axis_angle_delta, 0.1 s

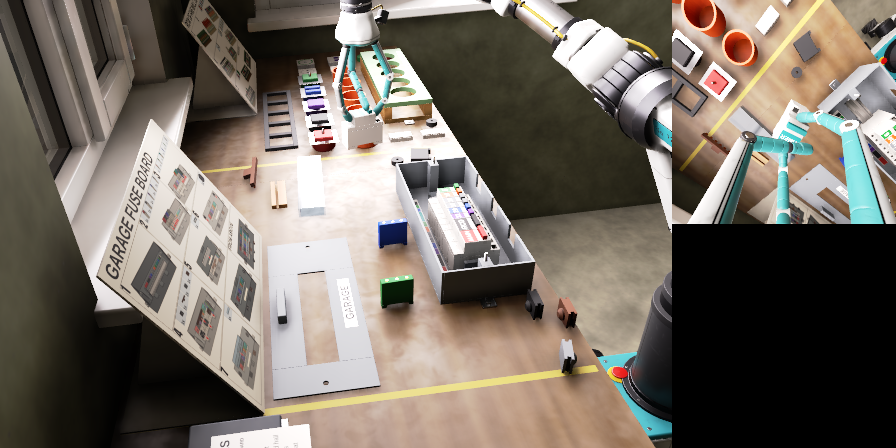R 611 -346 160, 1 -1 -100, -23 97 -1, 54, tips 0 39 172, 27 13 201, -27 14 201. Base. Camera 758 809 666, -6 -83 -56, -99 11 -6

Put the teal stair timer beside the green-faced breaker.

position: -4.7 4.9 -0.3; rotation: 0.07 0.11 -0.99 4.5; gripper: 3.9; thumb: 0.0 0.0 0.0; index: -0.8 -0.2 -0.2; middle: 0.8 -0.2 -0.1
base: 0.0 0.0 0.0
